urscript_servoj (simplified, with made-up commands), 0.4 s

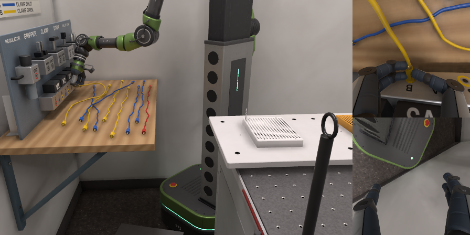R joints 1 -30 44 -23 -29 -10, 5 -218 623, 37 16 -91, 78 48 40, 126, tips 0 -75 146, 12 74 147, -12 74 147. L joints 32 11 77 -34 -81 -77, 477 521 910, 26 3 -97, -59 80 -13, 4, tips 0 8 125, 12 -13 131, -12 -13 131. Torso joints 799. Base. Camera -997 1221 1346, 67 -65 -37, -70 -71 -1
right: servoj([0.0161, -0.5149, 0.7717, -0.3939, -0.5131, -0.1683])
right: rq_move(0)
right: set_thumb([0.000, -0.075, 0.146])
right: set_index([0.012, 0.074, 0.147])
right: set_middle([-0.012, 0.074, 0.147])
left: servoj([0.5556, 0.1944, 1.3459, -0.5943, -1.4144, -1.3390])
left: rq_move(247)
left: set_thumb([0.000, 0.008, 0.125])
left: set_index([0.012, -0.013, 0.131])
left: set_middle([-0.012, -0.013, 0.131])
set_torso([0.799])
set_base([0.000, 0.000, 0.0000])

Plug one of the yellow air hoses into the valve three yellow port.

right: servoj([0.0263, -0.5163, 0.7770, -0.3993, -0.5172, -0.1739])
left: servoj([0.5613, 0.2193, 1.3149, -0.5936, -1.4045, -1.3382])
left: rq_move(255)
left: set_thumb([0.000, -0.007, 0.115])
left: set_index([0.012, 0.003, 0.121])
left: set_middle([-0.012, 0.004, 0.121])
